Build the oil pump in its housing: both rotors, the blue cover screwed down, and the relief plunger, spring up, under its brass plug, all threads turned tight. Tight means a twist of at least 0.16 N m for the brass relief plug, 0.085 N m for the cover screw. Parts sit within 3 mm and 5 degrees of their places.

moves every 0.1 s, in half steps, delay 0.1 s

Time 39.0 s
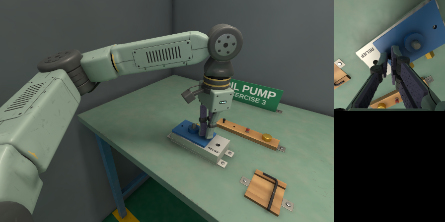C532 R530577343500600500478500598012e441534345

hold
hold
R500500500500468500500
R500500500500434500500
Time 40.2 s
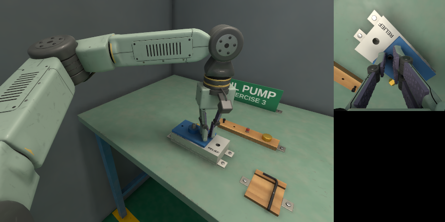C532 R530577344500600500404500473013e440524343

R498500500500394500500
R500498500502392500500
R500500502502392500500
R498500500500394500500
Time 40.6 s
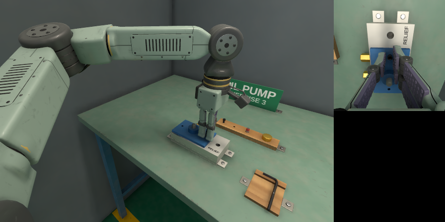C532 R530577344500600501453500412013e440518341

R498500500500394498500
R498500500500392498500e498498498
R500500500500394500500e500504502
R500500500500392500500e502498500
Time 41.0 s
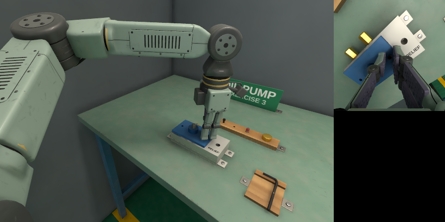C532 R529577344500600500540500408013e439516340

R500500498500392500500e500504502
R500500498500394500500
R500500500500392500500e500500500
R500498500500392500500e498508502
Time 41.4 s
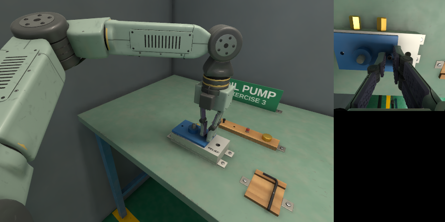C532 R529577344500600500590500455013e439515340

R500500500500390500500
R500500500500392500500e500502500
R500500498500394500500e498506502
R500502498500394500500e500494498
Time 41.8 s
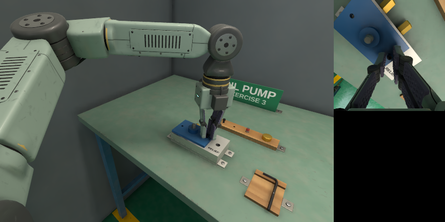C532 R529577344500600500594500533013e439516340

R500500500500414500500e500504502
R500498500500440500500e499514504
R500500500500468500500
hold
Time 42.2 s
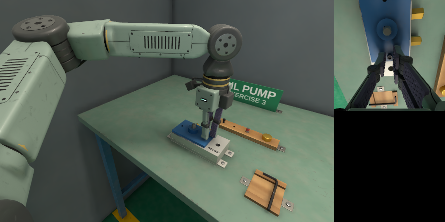C532 R529577344500600500568500573013e439516340

hold
R500500500500500500500
hold
R500500500500502500487
R500500500500516500500
R500500500500534500500
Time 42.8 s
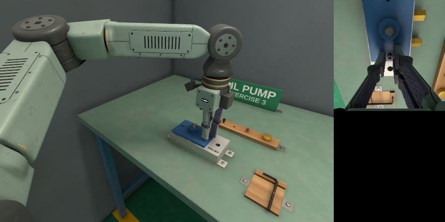C532 R529577344500600500569500572010e439516340

R500500500500566500500
R500502502500594500500e502532510
R500502502500606500500
R500502502500610500500
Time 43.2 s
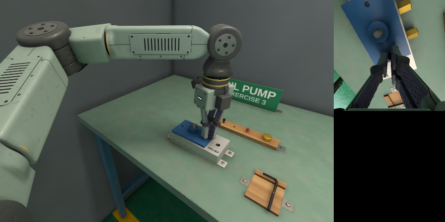C532 R529577344500600500596500526005e439522342

R500502502500610500500
R500502502500610500500
R500502502500608500500
R502502502500608500500e507530507
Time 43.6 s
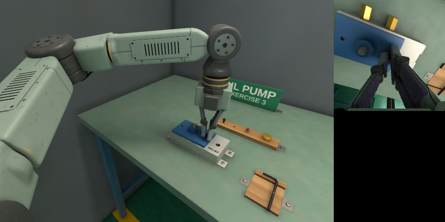C532 R529577344500600500585500448004e439527343

R502502502500610500500
R502502502500610500500
R502502502500608500500e500500500
R502502500500608500500e502486498
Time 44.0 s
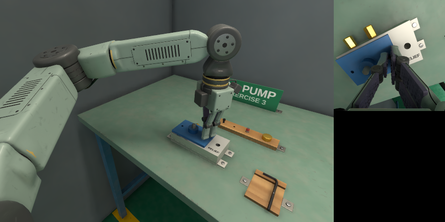C532 R529577344500600500520500402004e440530344

R502502500500606500500
R502502500500608500500
R502502500500610500500
R502502500500610500500e500488498
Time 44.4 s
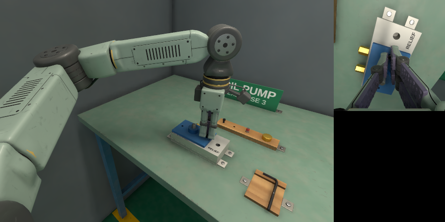C532 R530577344500600500443500418004e441532344

R502502500500608500500
R502502500500606500500
R502502498500610500500e502508502
R500502498500608500500e495484497
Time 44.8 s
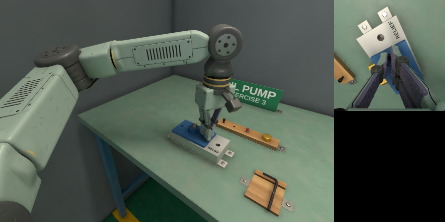C532 R530577344500600500401500484004e441531344

R500502498500608500500
R500502498500608500500
R500502498500610500500
R500502500500608500500
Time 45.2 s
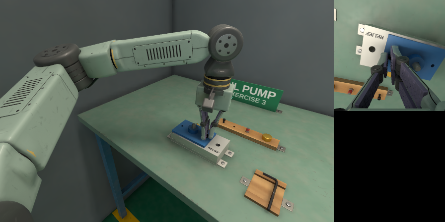C532 R530577344500600500421500561004e441531344

R500502500500598500500
R500502500500586500510
R500502500500554500507
hold
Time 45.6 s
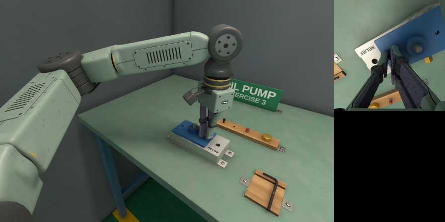C532 R529577343500600500476500597006e441534345

hold
hold
hold
R500498500500468500500
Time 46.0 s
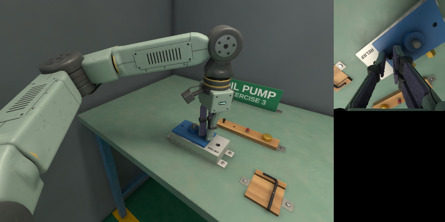C532 R530577343500600500479500598013e441534345

R500500500500434500500
R500500502500410500500
R500500502500398500500
R500500502500394500500
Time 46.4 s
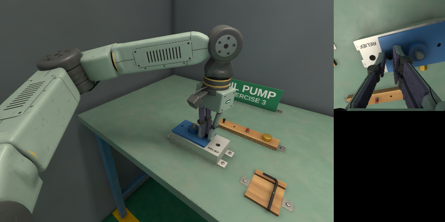C532 R530577344500600500427500568013e441531344

R500500500500392500500
R500498500500390500500
R500500500500392500500
R500500502502392500500
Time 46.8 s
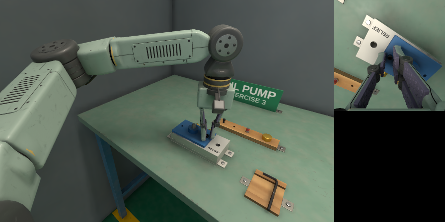C532 R530577344499600500401499486013e440526343

R500500502502390500500
R498500500500392500500
R498500500500392498500
R500500502500392498500
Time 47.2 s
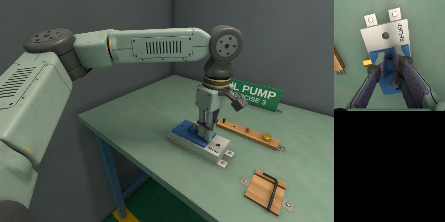C532 R530577344500600500435500424013e439521342

R500500500500392500500
R500500500500392500500
R498500500500392500500e499476492
R498500500500392500500e498504500
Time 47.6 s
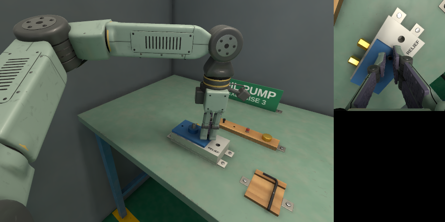C532 R529578344500600500509500400013e439515340

R500498500500392500500e498508502
R500500500500392500500
R500500498502392500500e498500500
R500500498502390500500
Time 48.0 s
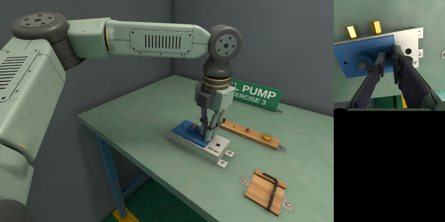C532 R529577344500600500577500437013e439515340

R500500500500390500500e500494498
R498500500500392500500e498506502
R500500498500394500500
R500500500500394500500e500502500
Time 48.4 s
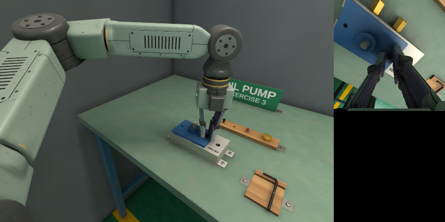C532 R529578344500600500599500513013e439515340

R502498500500396500500e500508502
R500500500500416500500
R500500500500438500500
R500500498500468500500
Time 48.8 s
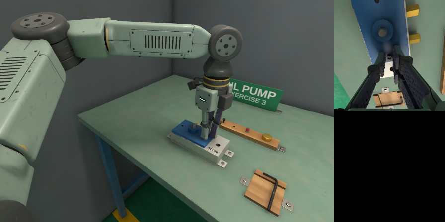C532 R529577344500600500570500571013e439514340

R500500500500490500500
hold
hold
R500500500500516500487
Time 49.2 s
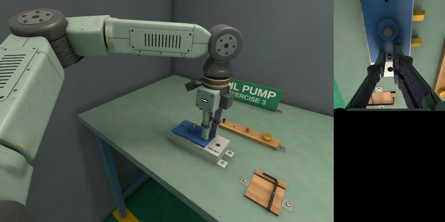C532 R529577344500600500570500571013e439514339

R500500500500536500500
R500502500500566500500
R500502500500592500500e496532511
R500502502500606500500
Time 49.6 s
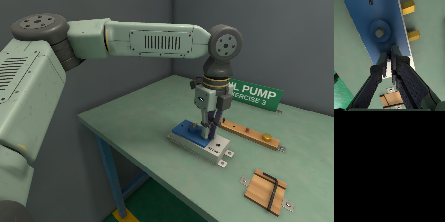C532 R529577344500600500594500535005e439518341

R500502502500610500500
R500502502500608500500
R500502502500608500500
R500502502500610500500
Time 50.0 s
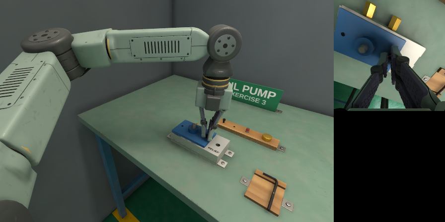C532 R529577344500600500584500446004e439523343

R502502502500608500500e503532508
R502502502500606500500
R502502502500608500500
R502502500500606500500
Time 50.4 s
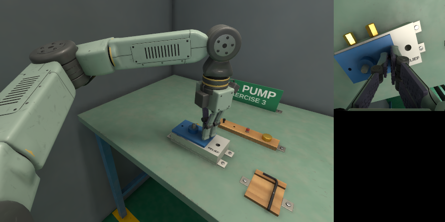C532 R529577344500600500530500405004e440529344

R502502500500608500500
R502502500500608500500e504494499
R502502500500610502500
R502502500500608500500
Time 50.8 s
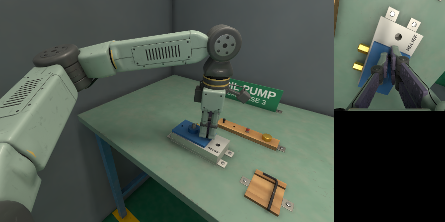C532 R530577344500600500451500413004e440530344

R502502500500606500500
R502502498500610500500e502496500
R502502498500608500500e495482497
R502502498500608500500
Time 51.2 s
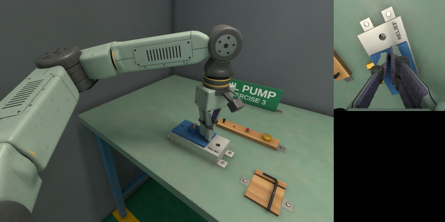C532 R530577344500600500403500475004e440530344

R500502498500608500500
R500502498500608500500e500512502
R500502498500608500500e500490498
R500502498500608500500
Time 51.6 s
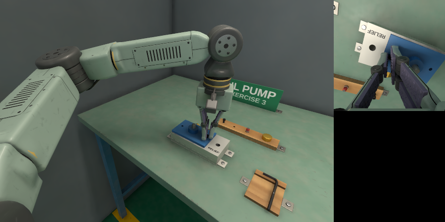C532 R530577344500600500415500553004e441530344

R500502498500606500500
R500502500500600500500
R500502500500584500510
R500502500500550500507
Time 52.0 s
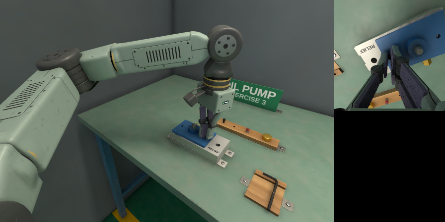C532 R530577343500600500476500597010e441533345

R500502500500516500500
R500500500
R500498500500500500500
hold
hold
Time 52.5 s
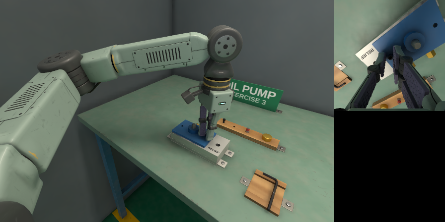C532 R530578343500600500479500598013e441533345

R500500500500468500500
R500500500500432500500
R500500502500410500500
R500500502500398500500
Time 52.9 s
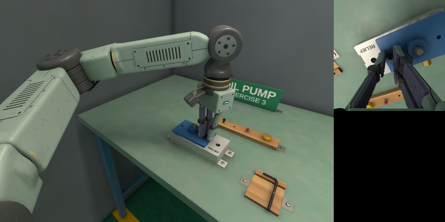C532 R530578344500600500441500580013e441531344

R500500502500394500500
R500500500500392500500
R500500500500390500500
R500500502500392500500
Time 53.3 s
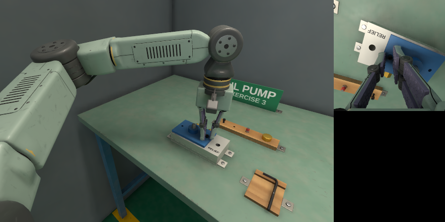C532 R530578344499600500401499513013e440526343

R500500502500392498500
R498500500500392500500
R498500500500392500500
R500500502502392500500
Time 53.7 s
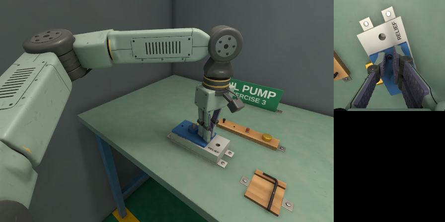C532 R530578344500600500423500437013e439521342

R500500500500392500500
R500500500500390500500
R498500500500392500500e497484494
R500500500500394498500e496498499
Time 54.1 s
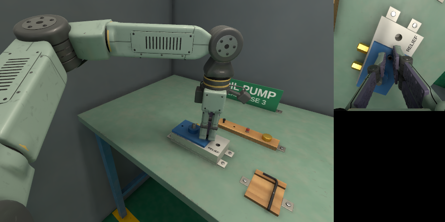C532 R529578344500600500492500400013e439516340

R500500500500392500500
R500500500500392500500e500504502
R500498498502392500500e498508502
R498500498500390500500e498498498
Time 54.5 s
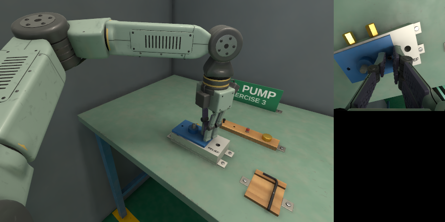C532 R529578344500600500567500426013e439516340

R498500500500392500500e500506502
R500500500500390500500
R500500500500394500500e500500500
R500500498500392500500e500506502
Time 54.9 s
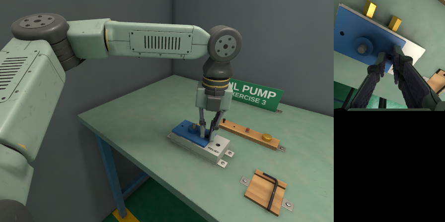C532 R529578344500600500600500497013e439515340

R500500498500392500500
R500500500500394500500e500504502
R502500500500412500500e501512504
R502502500500438500500
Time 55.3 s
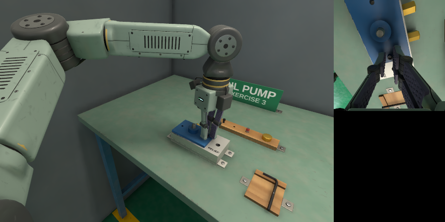C532 R529578344500600500576500565013e439516340

R500500500500466500500
hold
hold
hold
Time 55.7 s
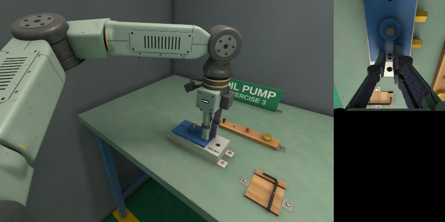C532 R529578344500600500565500576013e439515340

R500500500500516500487
R500500500500536500500
R500500500500566500500
R500500502500594500500
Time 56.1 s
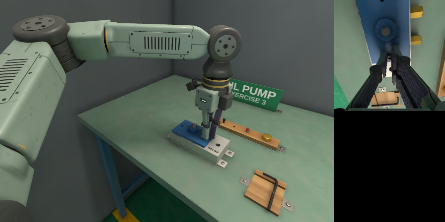C532 R529578344500600500583500556006e439517341

R500500502500608500500e500534510
R500500502500608500500
R500500502500612500500
R500502502500610500500
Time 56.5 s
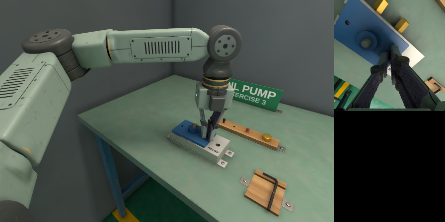C532 R529578344499600500598501478004e439524343

R500502502500610498500
R502502502500608498500
R502502502500610500500
R502500502500610500500e509530507
